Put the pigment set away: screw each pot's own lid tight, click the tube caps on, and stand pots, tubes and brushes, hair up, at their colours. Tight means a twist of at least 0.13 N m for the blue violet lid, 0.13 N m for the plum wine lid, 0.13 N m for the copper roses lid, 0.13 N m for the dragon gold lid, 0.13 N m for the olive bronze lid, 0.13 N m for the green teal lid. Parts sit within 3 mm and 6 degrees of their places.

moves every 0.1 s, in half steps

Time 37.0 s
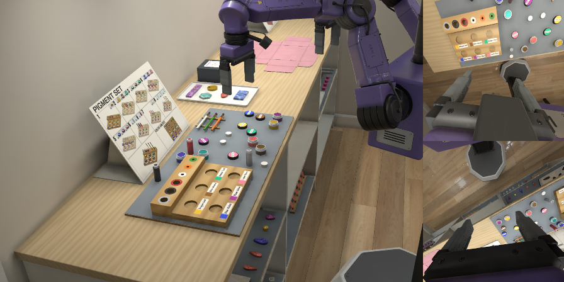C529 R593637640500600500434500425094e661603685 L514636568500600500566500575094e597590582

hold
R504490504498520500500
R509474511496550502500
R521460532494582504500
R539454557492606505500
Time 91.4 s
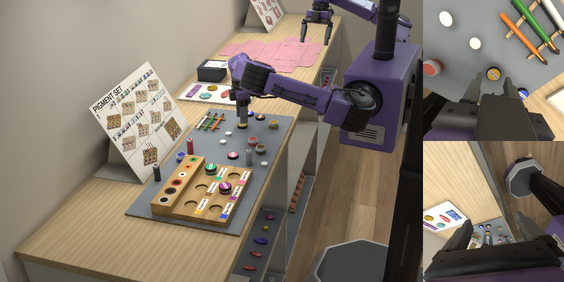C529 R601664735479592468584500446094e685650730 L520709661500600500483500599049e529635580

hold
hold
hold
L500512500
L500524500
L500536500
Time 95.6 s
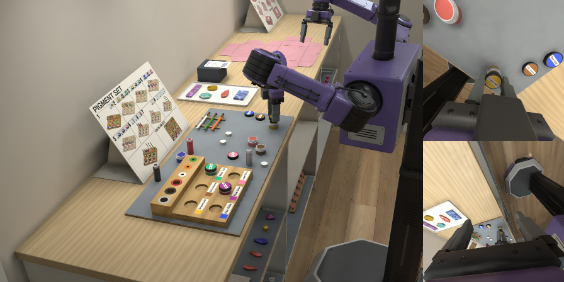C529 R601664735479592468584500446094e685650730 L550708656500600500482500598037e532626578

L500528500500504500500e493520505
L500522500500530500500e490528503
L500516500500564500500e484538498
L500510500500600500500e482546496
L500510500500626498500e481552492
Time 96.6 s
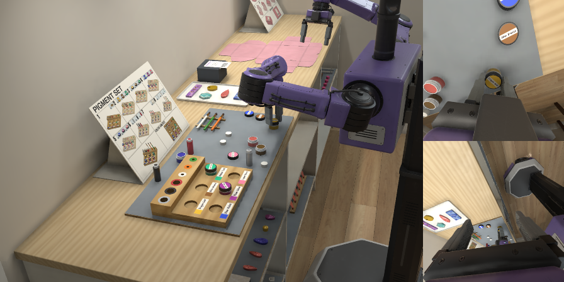C529 R601664735479592468584500446094e685650730 L550712656499600500588500547037e527642577

L500510500498654498500e491556493
L500510500498652498500e493560495
L500510500500652500500e495556495
L500510500500654500500e495556495
L500510500500654500500e498560496
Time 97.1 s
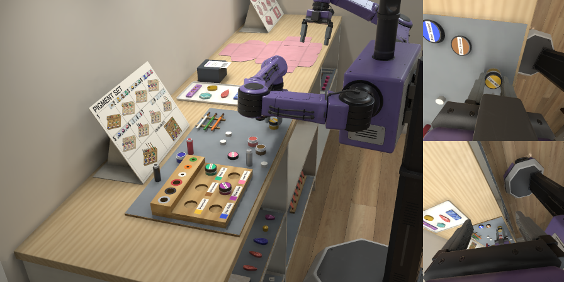C529 R601664735479592468584500446094e685650730 L550712656499600500585501447037e525652576

L500510500498654500500e500558498
L500510500498654498500e502558498
L500510500500654498500e504558498
L500510500500654498500e506556501
L500510500500654500500e506556497
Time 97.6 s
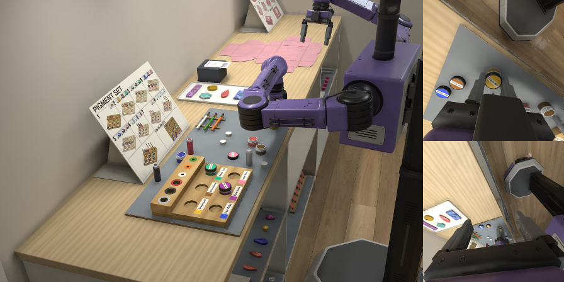C529 R601664735479592468584500446094e685650730 L550712656500600500496500400037e526662576

L500510500500654500500e510558501
L500508500500654500500e512556503
L500508500500652498500e512556499
L500506500500652498500e514554502
L500504500500652500500
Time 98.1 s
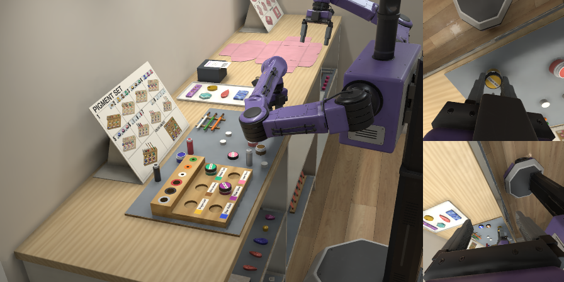C529 R601664735479592468584500446094e685650730 L550712656500600500412500453037e527672576

L500502500500646500500e517550506
L500502500500632500500
L500502500500594500500
L500502500500554500510
L500500500500524500507
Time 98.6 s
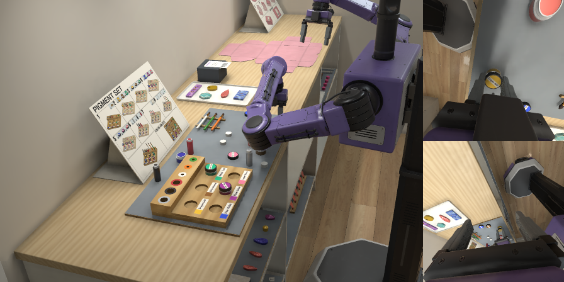C529 R601664735479592468584500446094e685650730 L550712656500600500404500527037e530679577

hold
hold
L500498500500496500500
L500488498500468500500e494482501
L500476498498432500500e488464501
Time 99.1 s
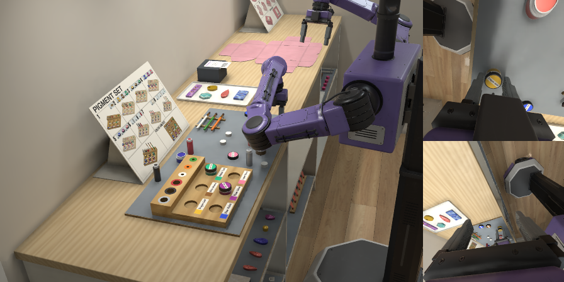C529 R601664735479592468584500446094e685650730 L550712656500600500404500529044e530679577

L500476498500400500500
L500484500500378500472
L500494500500368500500e485448494
L498498500500364500500
L498500500500362500500e490454497
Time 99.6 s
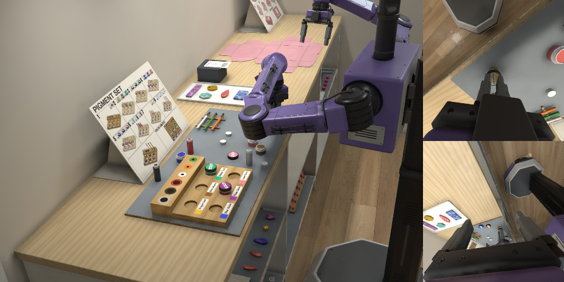C529 R601664735479592467584500446094e685650730 L550709656500600500412500453016e527668576

L498500500500360500500
L500500498500360500500e494454499
L500500498500360500500
L500500500500360500500e496456498
L500498500500360500500
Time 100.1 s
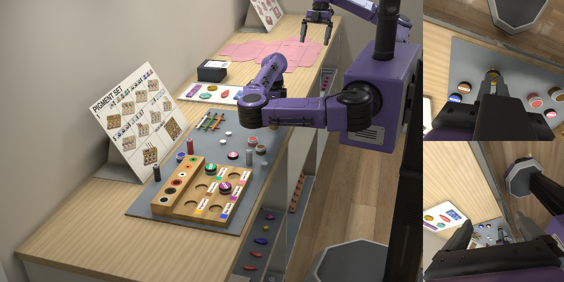C529 R601664735479592468584500446094e685650730 L550709656500600500488500401016e525659576

L500498500500360500500e500456502
L500500500500362500500
L500502500500362500500e502454500
L498506500500374500500
L498512500500434500500e502484502
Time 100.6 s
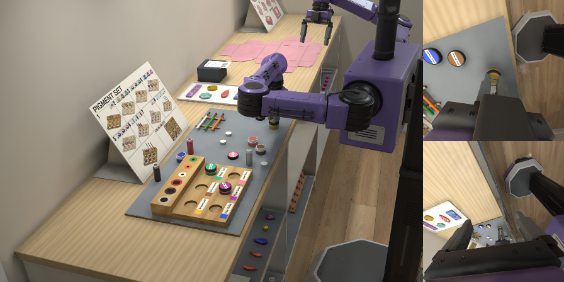C529 R601664735479592467584500446094e685650730 L550709656500600500574500432016e525649576

L500514500500508500500e498516498
L500516498500574500500e498542502
L500516498500616500500e498550500
L500518498498638498500e498558496
L500522498498646498500e500564496
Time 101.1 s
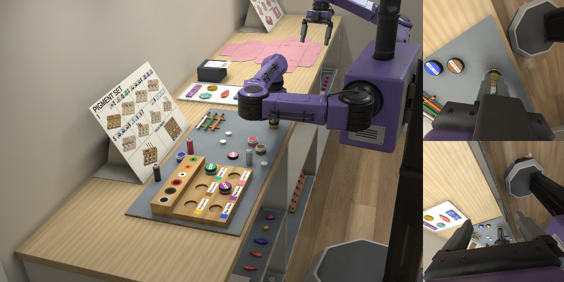C529 R601664735479592468584500446094e685650730 L550710656499600500552501415016e525654576

L500524498498650498500e504564502
L500528498498650500500e506564503
L500530498498650500500e508568501
L500530498498650500500e508564499
L498530498498650498500e510564499
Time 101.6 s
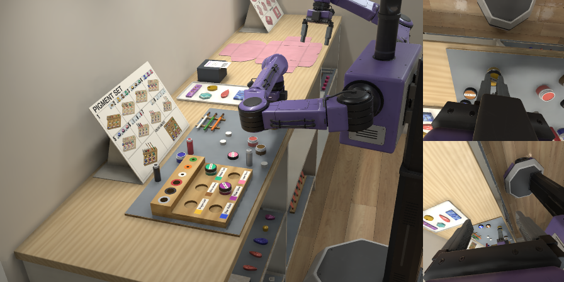C529 R602664735479592468584500446094e685650730 L550710656499600501447500415016e526664576

L498530498498650498500e512564499
L498530498498650498500e514568498
L498530498498650498500e518568502
L498530498498646500500e518564502
L498530498498632500500e520560502
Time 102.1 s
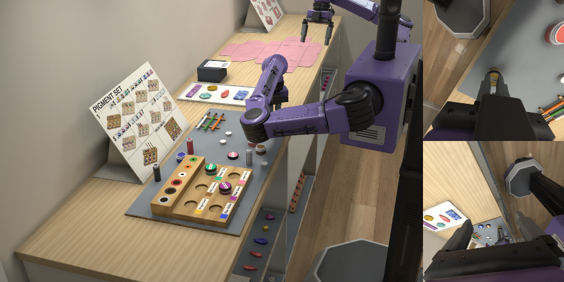C529 R602664735479592468584500446094e685650730 L550710656499600501400499500016e528673577

L498530498498594500500
L498530498498556498500
hold
hold
hold
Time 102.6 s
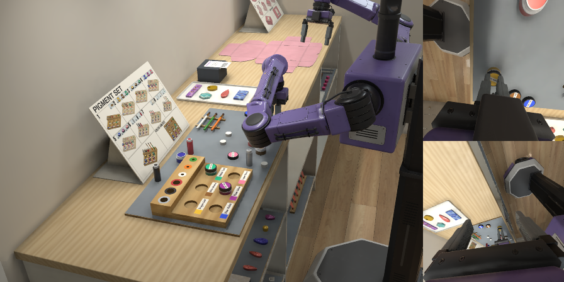C529 R602664735479592468584500446094e685650730 L550710656499600501408499539016e529677577

hold
L496510500498468500500
L496494500498434498500e490468501
L496492500498400498500
L498492500498382500500e486452496
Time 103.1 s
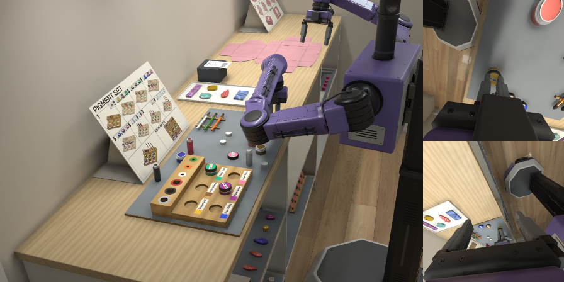C529 R601664735479592467584500446094e685650730 L550710656500600500401500514016e528673577

L500496498500372500500e489454495
L502502498500378500500
L500512498500438500500e496488496
L498520500500508500500e504518500
L498522500500564500500e508540499
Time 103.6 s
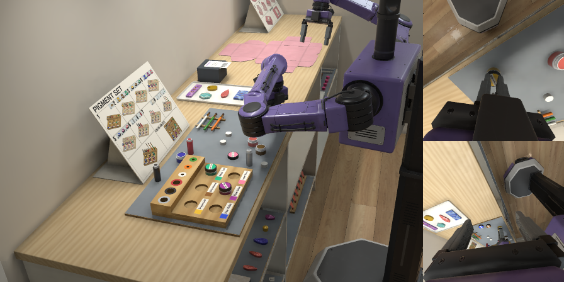C529 R601664735479592468584500446094e685650730 L550710656500600500411500453016e526667576

L498526500500594500500e512550501
L500528500500608500500e514554502
L500530500498614500500e516556502
L498530500498614500500e518556502
L498530498498616498500e518556500
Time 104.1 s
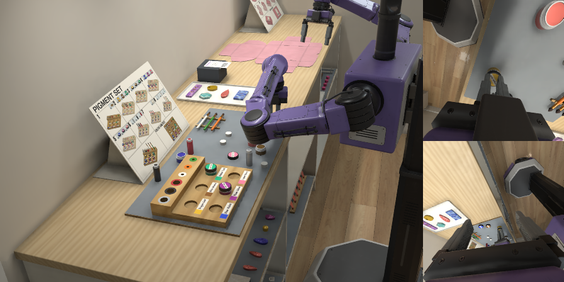C529 R602664735479592468584500446094e685650730 L550710656499600501402499521016e528674577

L498530498496616498500e520556502
L498530498496610500500
L496530498498582500500
L496530498498550500500
hold
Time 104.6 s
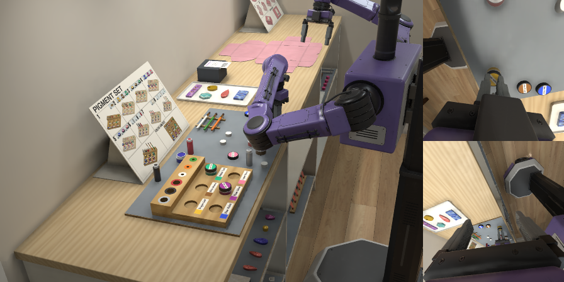C529 R602664735479592468584500446094e685650730 L551710656499600501432499573016e530680578

hold
hold
hold
L496510498
L496494498496500500500
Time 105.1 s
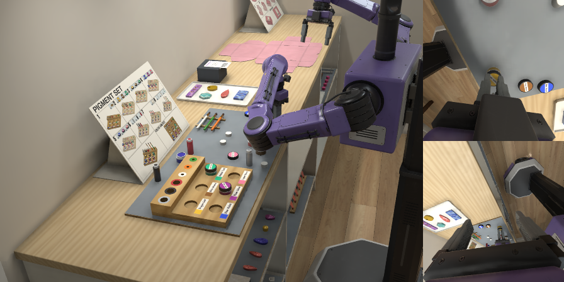C529 R602664735479592468584500446094e685650730 L551710656499600501435499576016e530680578

L498492500498488500500
L498492502498476500531
L502492500500476500500
hold
hold
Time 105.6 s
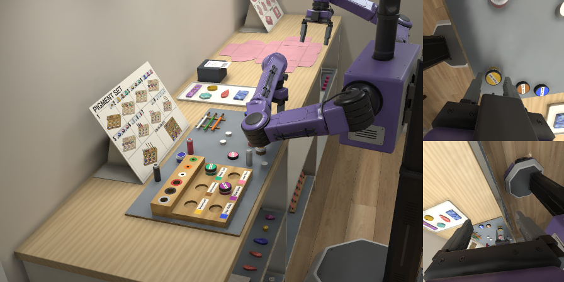C529 R601664735479592468584500446094e685650730 L550709656500600500427500569047e529676578

L500502500
L500512500e506518499
L500522500
L500522500
L500514500500500500460
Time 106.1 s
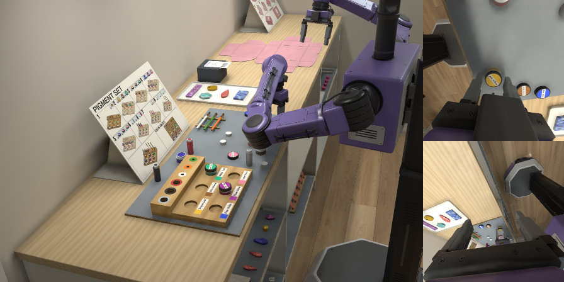C529 R601664735479592468584500446094e685650730 L550711656500600500426500568047e530679578

L500506500500500500460
L500502500500500500463
hold
L500498500500496500500
L498482498500470500500
L495464493500438500500
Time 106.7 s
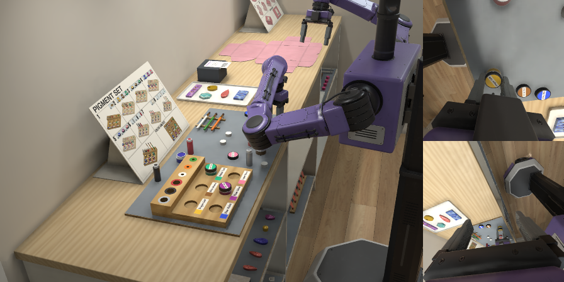C529 R601664735479592467584500446094e685650730 L550712656500600500424500565037e530678578

L481444472500404500500e470426468
L466434444500384500500e465416439
L444436409500372500500e465416401
L429446381500368500500e472418366
L417460363500366500500e486430349
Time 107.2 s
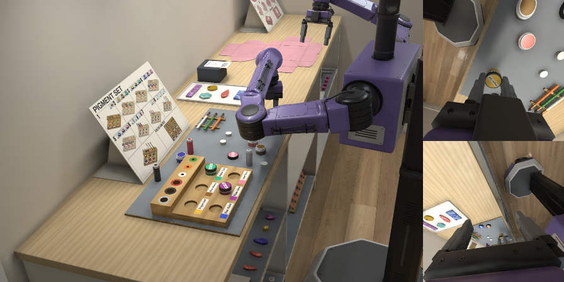C529 R601664735479592467584500446094e685650730 L543700644499600500400499495037e523663565

L414470355500364500500e501442337
L413478351498364498500e519454339
L411484351498364498500e533466343
L411490349498364498500
L411494349498364500500
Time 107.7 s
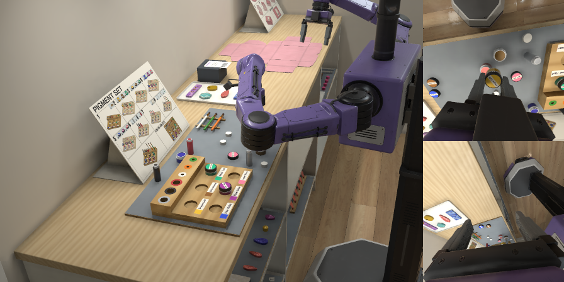C529 R601664735479592467584500446094e685650730 L527696619500600501437501422037e526654533

L411498349498364500500
L411500351498364500500
L409504348498364500500e570500398
L409506348498366500500e569506413
L409508348498366500500
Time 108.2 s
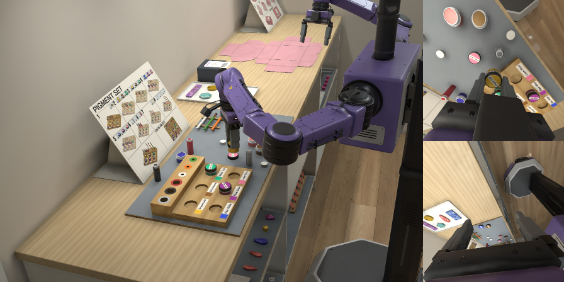C529 R601664735479592467584500446094e685650730 L507696587500600501534501406037e539652510

L409510348498366502500
L409512348498364502500
L409514348498364500500
L409518348498364500500
L413520351498364500500
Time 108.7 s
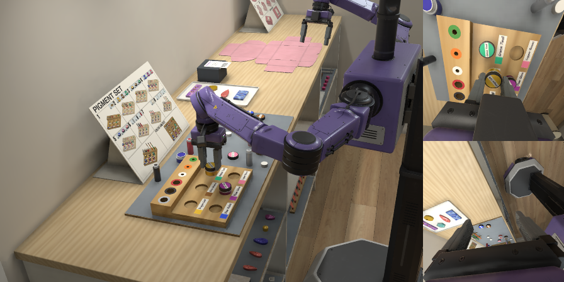C529 R601664735479592467584500446094e685650730 L489698558500600501596500471037e549653500

L421522364498364502500
L433520383498368502500
L450518414498384502500
L465514439498406500500
L480510465498440500500
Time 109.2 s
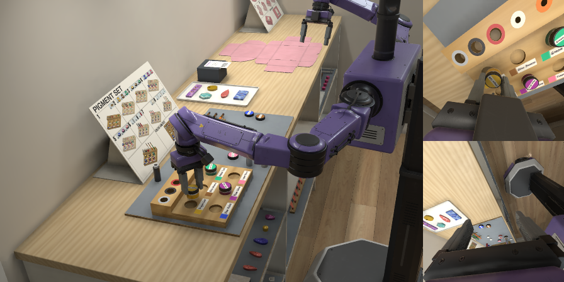C529 R601664735479592468584500446094e685650730 L476702536500600501585500553037e551653499

L490506483498468500500
hold
L498500498
hold
hold
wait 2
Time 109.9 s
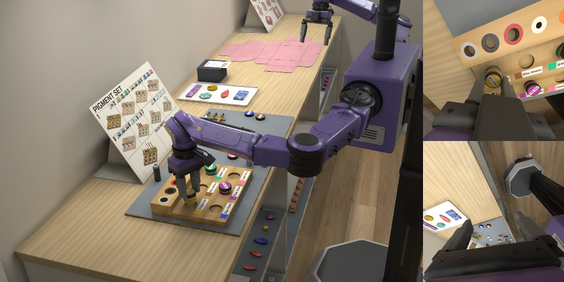C529 R601664735479592468584500446094e685650730 L475703534500600500577500564037e550653499

hold
L500516500500500502500
L500530500502500502500
L500536498
L500530498
hold
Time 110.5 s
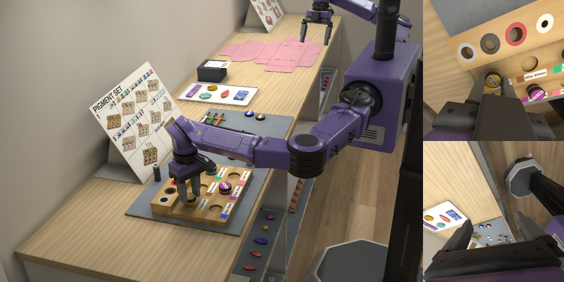C529 R601664735479592468584500446094e685650730 L474707534499600500577500564037e551654498

hold
hold
hold
L500500500500500500512
hold
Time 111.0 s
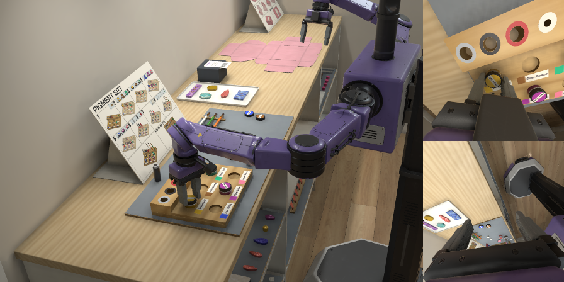C529 R601664735479592468584500446094e685650730 L475708534499600500577500564049e551654498

hold
hold
L500496500
L500480500
L502460504
L509438523500494500500
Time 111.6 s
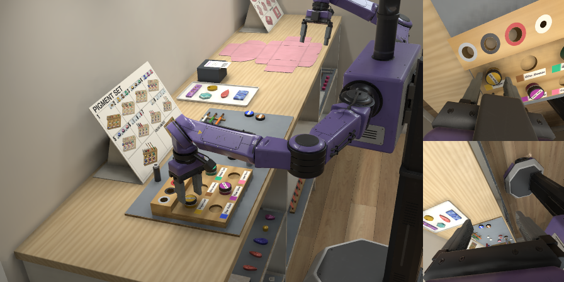C529 R601664735479592468584500446094e685650730 L475705534499600501577500564049e551654498

L518426550500488500500
L530428588500482500500
L540440618500480500500
L548458641498480500500e462492530
L553472649498480498500e455494539
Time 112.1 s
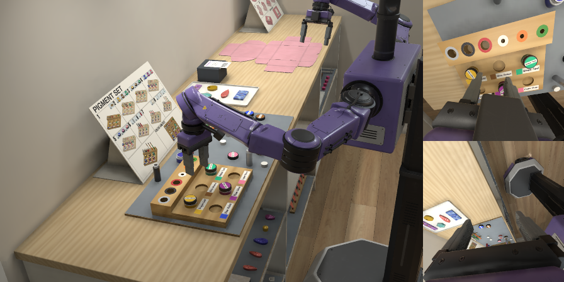C529 R601664735479592468584500446094e685650730 L481693554499600500568501573049e547652501

L554484655500480498500
L556490658500480498500
L556496658502480498500
L556500658502480500500
L556504658502480500500e444486580
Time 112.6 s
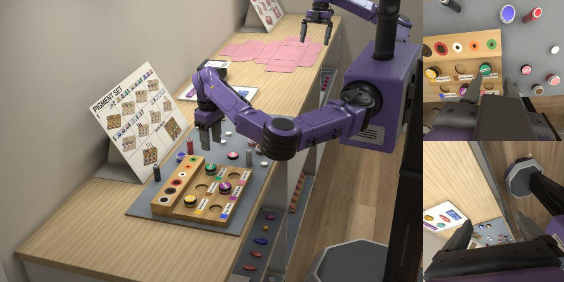C529 R601664735479592468584500446094e685650730 L491691582499600500559501581049e537649513

L556508658500480500500e443488594
L556510656500480498500
L556512658502480498500
L556514656502480500500e458482616
L556516658502480500500e465486623
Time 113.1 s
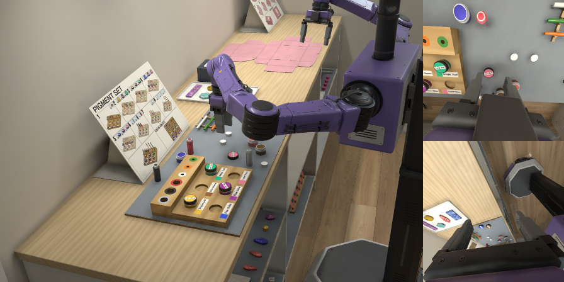C529 R601664735479592468584500446094e685650730 L504693616500600499546501589049e527646533

L554520655502480500500e473490630
L554522657502480500500e482492637
L554524657502480500500e491498642
L554526657502480500500e503500647
L554528655502480500500e515504649
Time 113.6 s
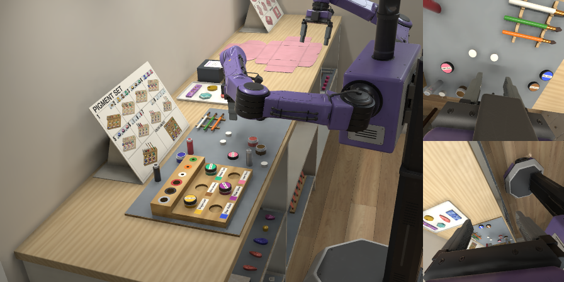C529 R601664735479592468584500446094e685650730 L515698647500600499533501594049e523644561

L554532655502480502500e527512648
L554536655502480502500e541516650
L553540651502480502500e553522645
L546542636502480500500e561524632
L541542616504480500500e560526610
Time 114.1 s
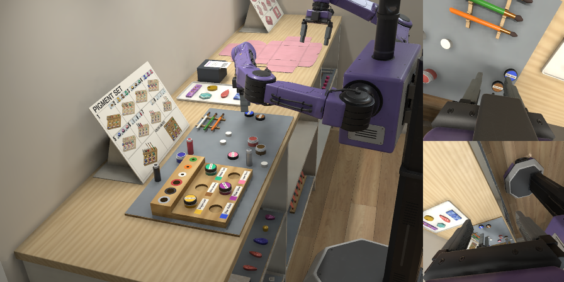C529 R601664735479592468584500446094e685650730 L525704674500600498521501598049e532647591

L528536586504480502500e551522581
L519528559504480502500
L508516533
L502508516502492500500
hold
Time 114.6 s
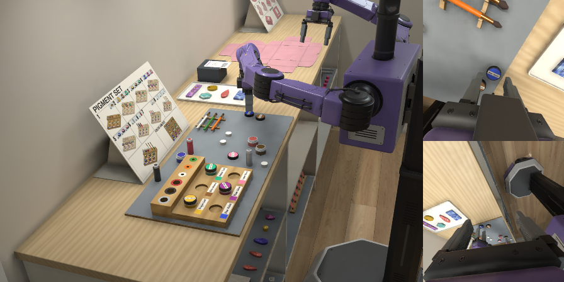C529 R601664735479592468584500446094e685650730 L529709686500600500509500600049e539650603

hold
hold
hold
L498512500
L498526500
L498536500
